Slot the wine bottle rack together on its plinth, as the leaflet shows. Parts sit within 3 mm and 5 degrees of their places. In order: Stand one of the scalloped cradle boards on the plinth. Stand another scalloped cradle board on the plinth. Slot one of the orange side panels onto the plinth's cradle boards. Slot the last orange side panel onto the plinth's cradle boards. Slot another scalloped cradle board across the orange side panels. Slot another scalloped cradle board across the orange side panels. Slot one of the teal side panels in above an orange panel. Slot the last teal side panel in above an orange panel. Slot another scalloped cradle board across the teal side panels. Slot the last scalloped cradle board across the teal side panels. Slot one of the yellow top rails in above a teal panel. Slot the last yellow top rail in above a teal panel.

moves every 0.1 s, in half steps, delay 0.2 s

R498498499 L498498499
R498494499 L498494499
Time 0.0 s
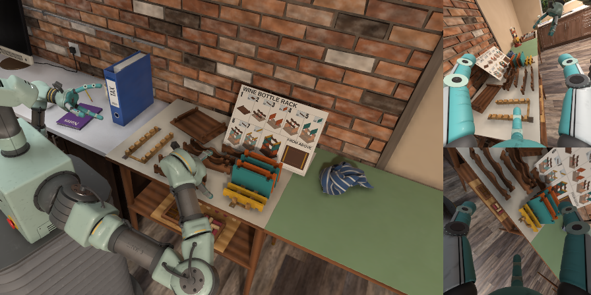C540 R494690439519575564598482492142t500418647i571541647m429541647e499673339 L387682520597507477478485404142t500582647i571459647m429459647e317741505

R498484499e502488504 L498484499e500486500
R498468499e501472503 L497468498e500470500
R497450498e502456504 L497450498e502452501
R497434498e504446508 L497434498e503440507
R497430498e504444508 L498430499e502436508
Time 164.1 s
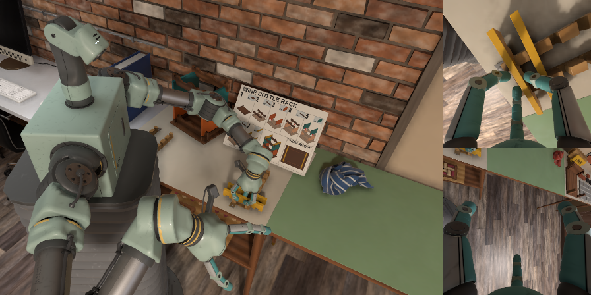C540 R519656351560575529560482422142t500418647i571541647m429541647e447639281 L539745464487599507546500589025t500522647i519489647m486491644e501668511

Lt500489495i485508493m509506496
Lt500482489i477513484m518512486
Lt500475485i472516478m525516480
Lt500482490i487511490m515511489
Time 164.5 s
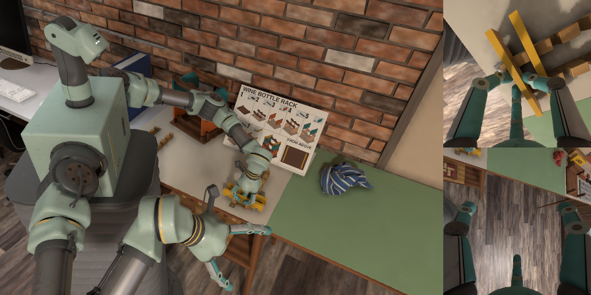C540 R519656351560575529560482422142t500418647i571541647m429541647e447639281 L539746464486599507546500589015t500518646i513492645m489492644e501668511

Lt500483492i491510494m511510492
Lt500484492i488510491m512510491
hold
Lt500481490i485512488m515512488
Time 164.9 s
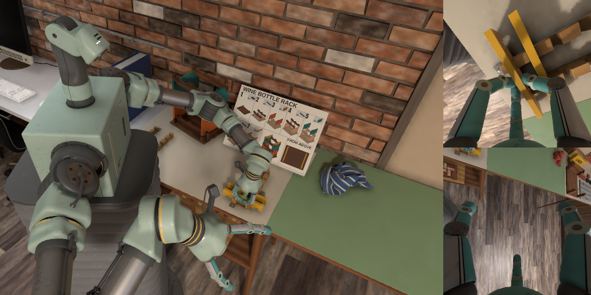C540 R519656351560575529560482422142t500418647i571541647m429541647e447639281 L539746464486599507546500589006t500516645i505494641m494494642e501669510

Lt500478488i482513485m518513485
Lt500476486i480515482m521515482
hold
L497486501
L496464502
L496430502
L497396505500502500500
L493374517500508500500t500482490i486511488m515511488
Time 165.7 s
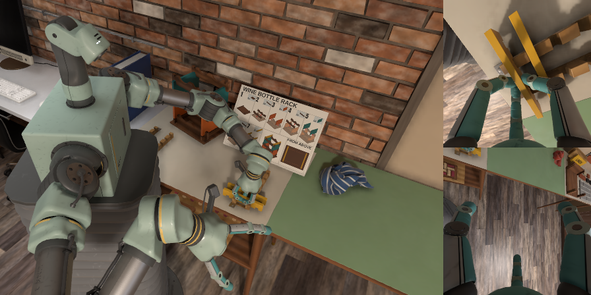C540 R519656351560575529560482422142t500418647i571541647m429541647e447639281 L539744464486599507546500589006t500516645i505494642m494494642e501666512

L485368543500518500500t500484492i488510491m512510491
L478376572500532500500t500483491i487511489m513511489
L469390600500544500500t500480489i484512487m516512487
L464404616500552500500t500477487i481514484m519514484
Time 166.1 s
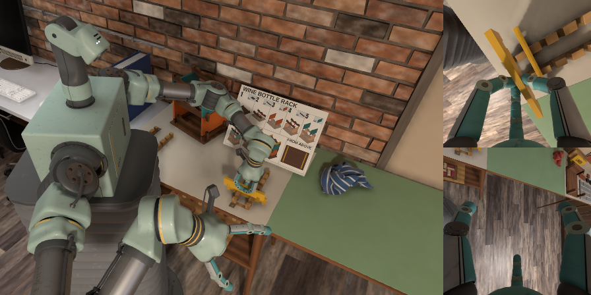C540 R519656351560575529560482422142t500418647i571541647m429541647e447639281 L538729466487599508549500587006t500516645i505494642m494494642e502657516

L459416627501556503500t500476486i480515482m520515482
L460422630501560503500
L459424632501560503500
L459424632502562501500t500482490i486512488m515511488
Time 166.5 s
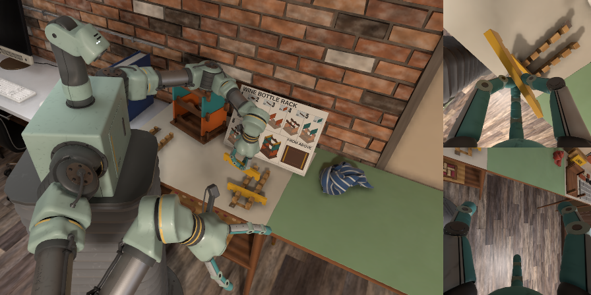C540 R519656352560575529560482422142t500418647i571541647m429541647e447639281 L534713482489599510569500573006t500516645i505494642m494494642e496644531

L456426632500562500500t500484492i488510491m512510491
L456426632500562500500
L458426633500562500500
L458426633502562501500
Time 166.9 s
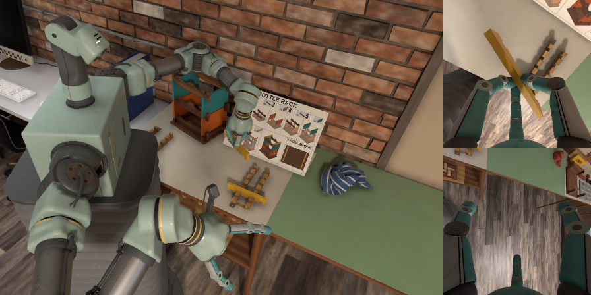C540 R519656352560575529560482422142t500418647i571541647m429541647e447639281 L528702502493599514588500547006t500516645i505494642m494494642e484633546

L458426633502562501500
L459426632502562501500
L459426632502562501500
L459426632502562501500
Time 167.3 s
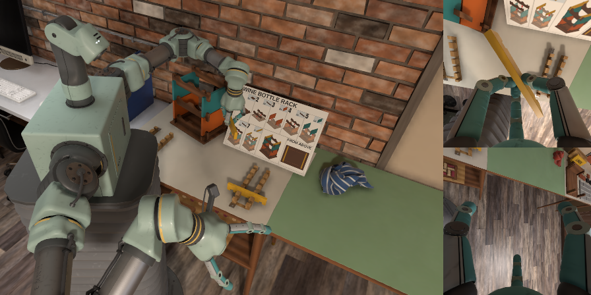C540 R519656352560575529560482422142t500418647i571541647m429541647e447639281 L522690523498599515599500516006t500516645i505494642m494494642e468626558

L458426633502562501500
L459426632500562500500
L457426630500562500500
L459432632500562500500
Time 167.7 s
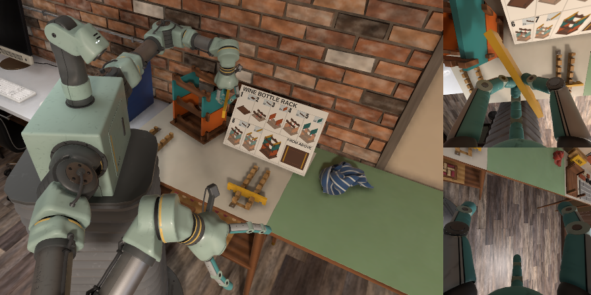C540 R519656352560575529560482422142t500418647i571541647m429541647e447639281 L516679544503599516599500483006t500516645i505494642m494494642e451623565

L458440633502562501500t500481490i485512488m515512488
L461466621502558501500t500478487i483513485m518513485
L467502598503548499500t500476485i480515482m520515482
L475532568503534499500
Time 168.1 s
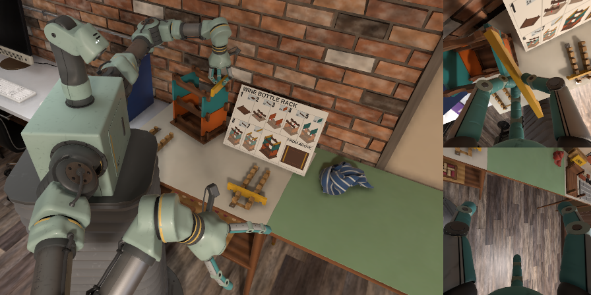C540 R519656352560575529560482422142t500418647i571541647m429541647e447639281 L510669564508599513588499453006t500516645i505494642m494494642e437625568

L486548539503520499500
L492544519t500482490i486512488m515512488
L495530504t500484492i488510491m512510491
hold
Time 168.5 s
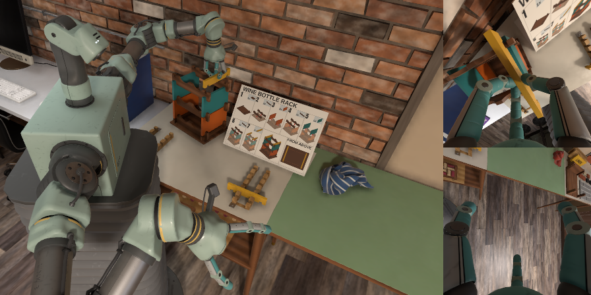C540 R519656352560575529560482422142t500418647i571541647m429541647e447639281 L506671577511599512576500435006t500516645i505494642m494494642e431629570

L497502498
hold
hold
hold
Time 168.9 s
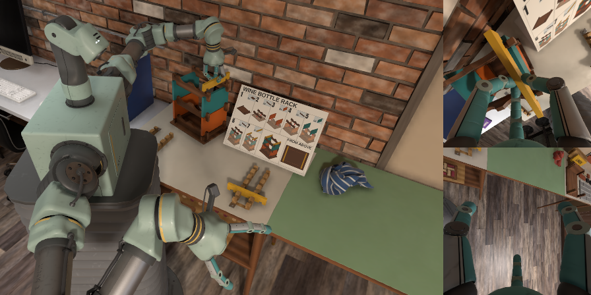C540 R519656352560575529560482422142t500418647i571541647m429541647e447639281 L506675578511599513575500434006t500516645i505494642m494494642e430630570

hold
L498496496
hold
hold
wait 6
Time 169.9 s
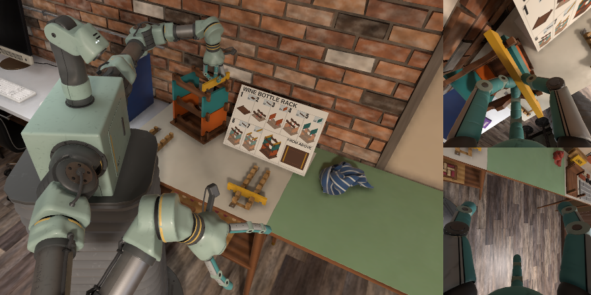C540 R519656352560575529560482422142t500418647i571541647m429541647e447639281 L506675578511599513575500434006t500516645i505494642m494494642e430630570

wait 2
L498500499498502499500
L498502499498502496500
L498502499496504495500
L498504499
L498506499
L498508499
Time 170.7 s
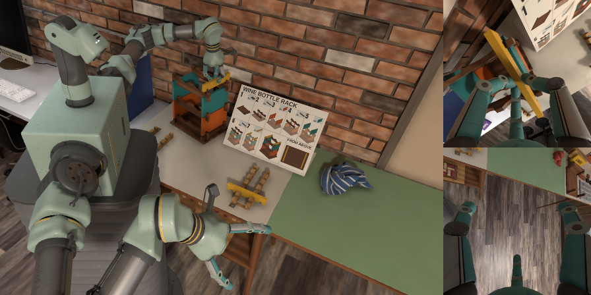C540 R519656352560575529560482422142t500418647i571541647m429541647e447639281 L506676578513599511574498433006t500516645i505494642m494494642e429630570

L498510499
L498510499
L497510498
L497510498
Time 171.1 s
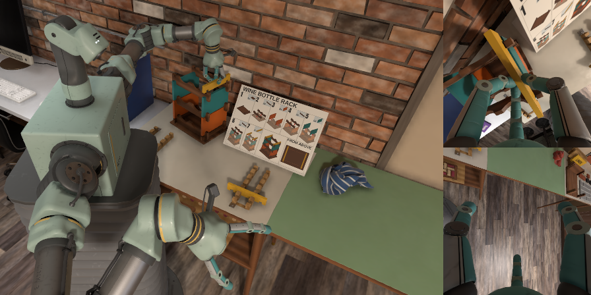C540 R519656352560575529560482422142t500418647i571541647m429541647e447639281 L506678578513599511574497433006t500516645i505494642m494494642e429631570

L497510498
L497510498
L497510498
L498512499
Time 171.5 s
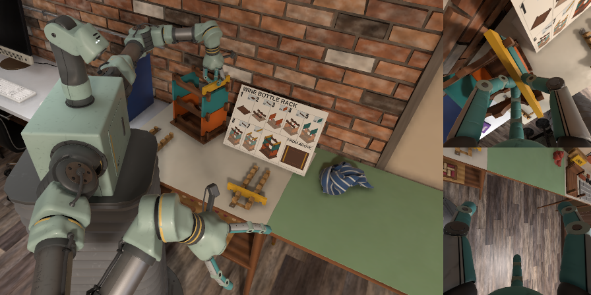C540 R519656352560575529560482422142t500418647i571541647m429541647e447639281 L506680577513599511574497433006t500516645i505494642m494494642e428632570

L498512499
L498510499
hold
hold
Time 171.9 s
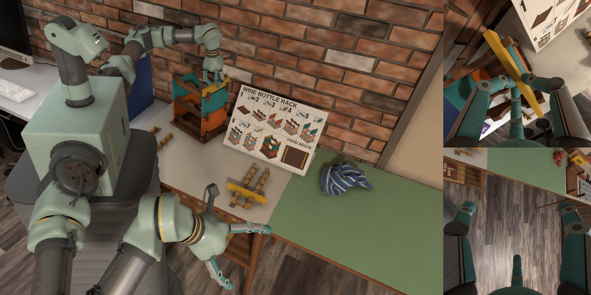C540 R519656352560575529560482422142t500418647i571541647m429541647e447639281 L506682577513599511574497433006t500516645i505494642m494494642e428632570

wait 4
Lt500481490i485512488m515512488
Lt500479488i483514485m518513485
Lt500476486i480515482m520515482
Lt500481489i485512487m515512487
Lt500484492i488510491m512510491
hold
Lt500491495i493506495m507506495
Lt500499500i499501500m501501500
Lt500501500i501499500m499499500
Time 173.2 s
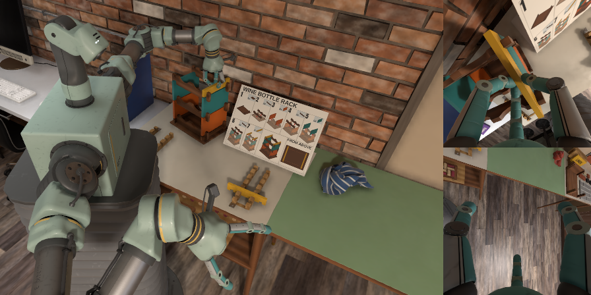C540 R519656352560575529560482422142t500418647i571541647m429541647e447639281 L506683577513599511574497433006t500516645i505493642m494494642e428632570

Lt500502500i502499500m498499500
Lt500503499i503499499m497499499
Lt500507500i509496501m492496501
Lt500510501i515494503m487495503
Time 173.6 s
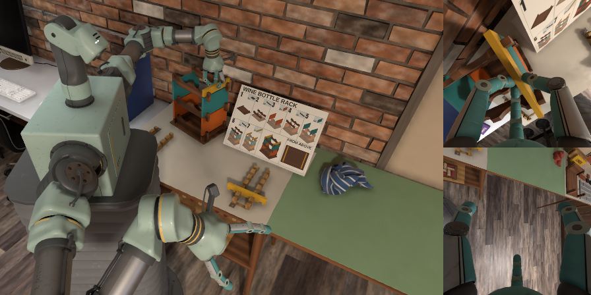C540 R519656352560575529560482422142t500418647i571541647m429541647e447639281 L506683577513599511574497433011t500518646i507492643m493492643e428632570

Lt500507501i514495504m487495504
hold
Li505499502m495498502
L497486498m497499501
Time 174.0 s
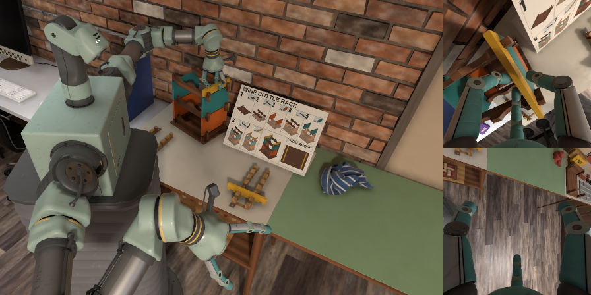C540 R519656352560575529560482422142t500418647i571541647m429541647e447639281 L506683577513599511574497433032t500527646i519487645m482488645e428632570

L497466498
L498438499
L498408496500502500500
L502404482500506500500t500496500i496502500m504503500
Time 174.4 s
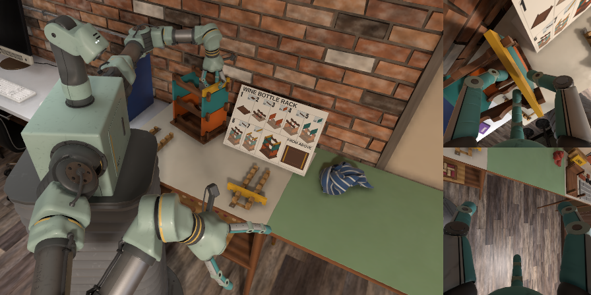C540 R519656352560575529560482422142t500418647i571541647m429541647e447639281 L506681577513599511574497433038t500527646i523486647m477486647e428632570

L512424457500516500500
L522466428500526500500t500496500i496502500
L532512403500534500500i496502499m504502499
L538550388502540501500t500492497i489507495m511506495e536486493
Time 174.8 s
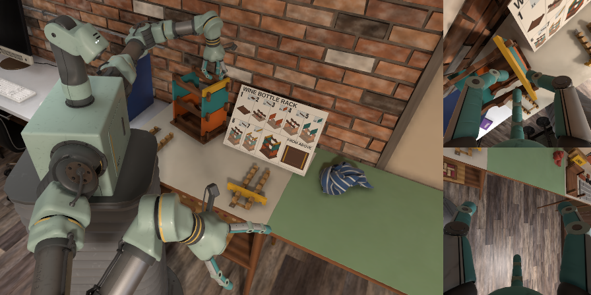C540 R519656352560575529560482422142t500418647i571541647m429541647e447639281 L507669576514599510572497431033t500525646i521488647m479488647e430629570

L539572382502542501500t500499500i498502499m503501499
L541580380500544500500i502499501m498499501
L539584379500544500500t500503502
L539586379498544499500
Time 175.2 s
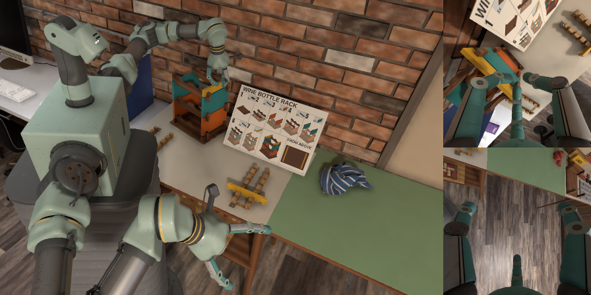C540 R519656352560575529560482422142t500418647i571541647m429541647e447639281 L513673560515599509557498418018t500519645i514492644m487492644e436627569

L539586379500544500500
L539586379498544499500
L541586380500544500500
L541586380499544502500e602508461
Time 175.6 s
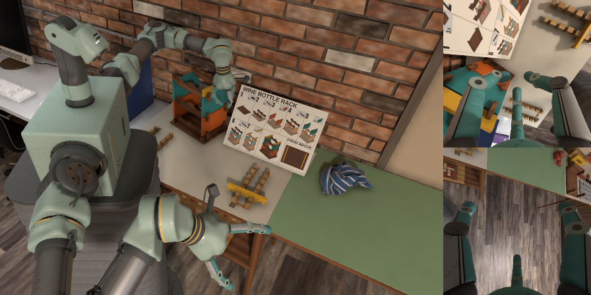C540 R519656352560575529560482422142t500418647i571541647m429541647e447639281 L520687542516599505537499407028t500522647i519489646m481489646e445626567

L541586380500544500500e603510456
L541586380500546500500
L541586380500544500500
L541586380500544500500
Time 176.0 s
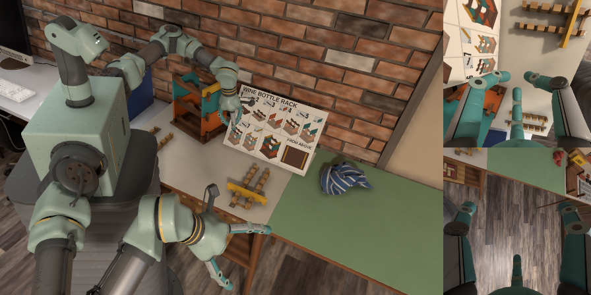C540 R519656352560575529560482422142t500418647i571541647m429541647e447639281 L527700523516599502514500401028t500522647i519489646m481489646e460627562

L541586380498544499500
L541586380498544499500
L541586380498544499500
L539584382500544500500
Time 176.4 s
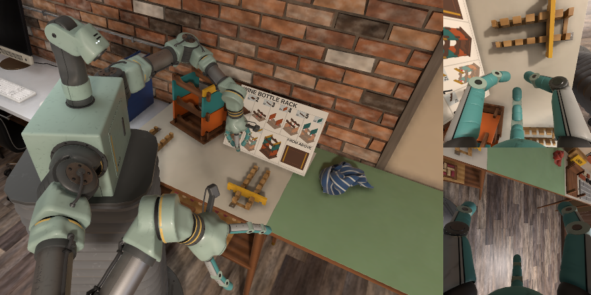C540 R519656352560575529560482422142t500418647i571541647m429541647e447639281 L533714505516599499490500400028t500522647i519489646m481489646e476632552

L539582386501542498500
L535572398501538498500
L526558419501530498500
L517540444500522500500
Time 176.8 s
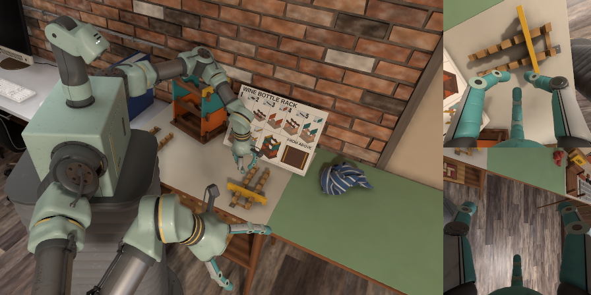C540 R519656352560575529560482422142t500418647i571541647m429541647e447639281 L540727487515599495468500405028t500522647i519489646m481489646e490639539

L509522470
L502510487
hold
hold
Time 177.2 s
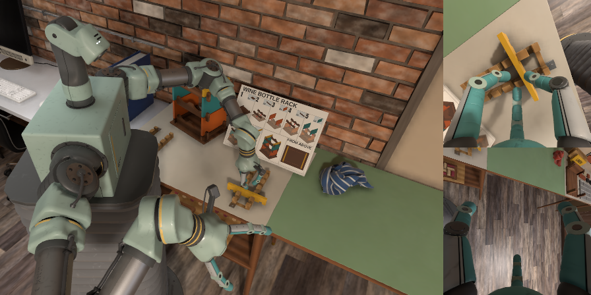C540 R519656351560575529560482422142t500418647i571541647m429541647e447639281 L544735476514599493455500411028t500522647i519489646m481489646e497645530

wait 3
L498498503
L499498504
hold
hold
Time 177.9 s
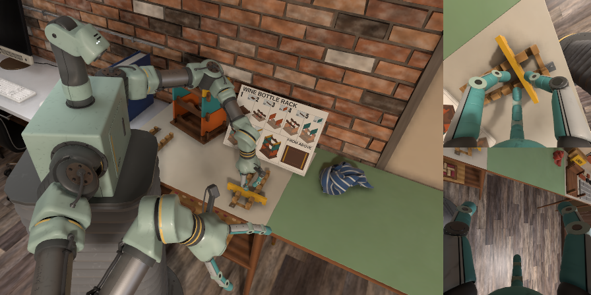C540 R519656351560575529560482422142t500418647i571541647m429541647e447639281 L544736475514599493454500411028t500522647i519489646m481489646e497645529

hold
hold
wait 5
L495518504
L495536504
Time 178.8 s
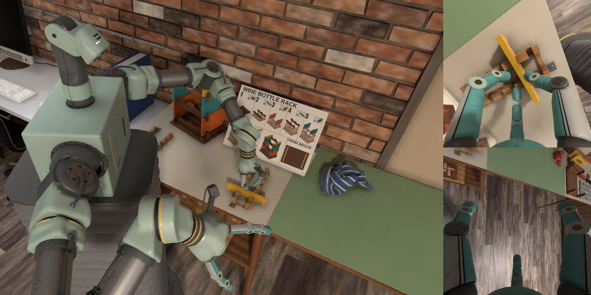C540 R519656351560575529560482422142t500418647i571541647m429541647e447639281 L544736475514599493454500411028t500522647i519489646m481489646e497645529

L493550503
L496548502
L496540502
L496530502
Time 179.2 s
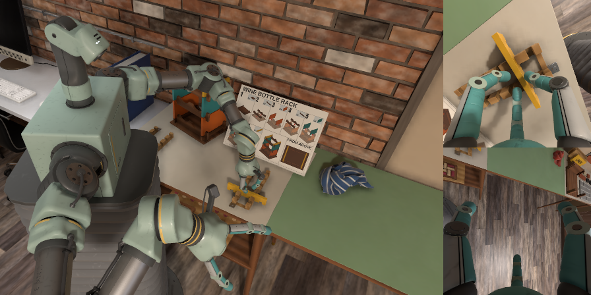C540 R519656351560575529560482422142t500418647i571541647m429541647e447639281 L544741476514599493454500411028t500522647i519489646m481489646e497648529

L497518501
Lm497499502
Lt500495500i497502500m499501502
Lt500488500i491506501m506505502
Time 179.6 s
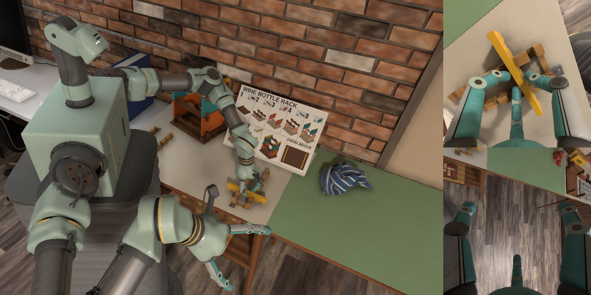C540 R519656351560575529560482422142t500418647i571541647m429541647e447639281 L544745476514599493454500411025t500522647i519489646m485490645e497651528

Lt500493497i492505497m505504498
Lt500485492i481511489m517510489
Lt500477484i474515478m523516479
Li480514483m520515483
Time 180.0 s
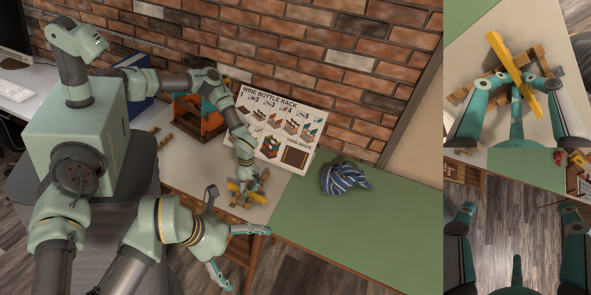C540 R519656351560575529560482422142t500418647i571541647m429541647e447639281 L544746476514599493454500411011t500517646i510493644m491493644e497652527

Lt500482490i491511493m510512492
Lt500483491i493511495m509511493
Li494511495m508512493
Li494512494
Lm508513492
hold
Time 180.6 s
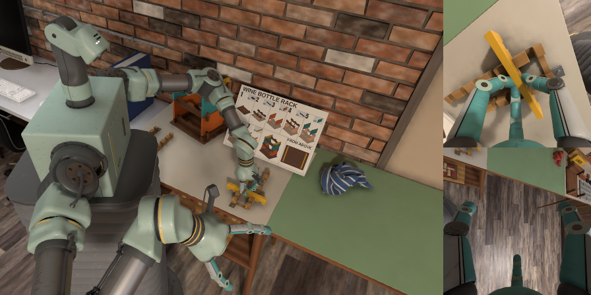C540 R519656351560575529560482422142t500418647i571541647m429541647e447639281 L544746475514599493454500411007t500516645i506493642m494493642e497652527

hold
L498476503t500482490i495512494m507513493
L498452503t500481489
L498414503
L495388507
L485370521498496499500t500479487i494514493m508515491
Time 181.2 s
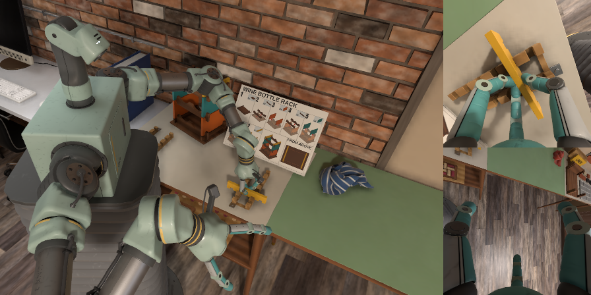C540 R519656351560575529560482422142t500418647i571541647m429541647e447639281 L544743476514599493454500411007t500516645i506494642m494494642e497651528

L473366540498490499500t500480488i496513495m506514493
L461374565500482500500t500477485i494515492m508516490
L451384583500476500500t500474483i491516490m511518488
L445396595500474500500t500472481i488518487m514519485
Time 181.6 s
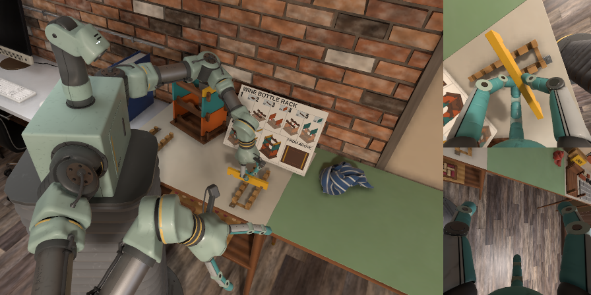C540 R519656351560575529560482422142t500418647i571541647m429541647e447639281 L542724479515599493456500410007t500516645i506494642m494494642e495639534

L440404602500472500500t500474483i489518488
L440408606500470500500t500475484m513519486e404446577
L438410608500470500500
L437410607500470500500
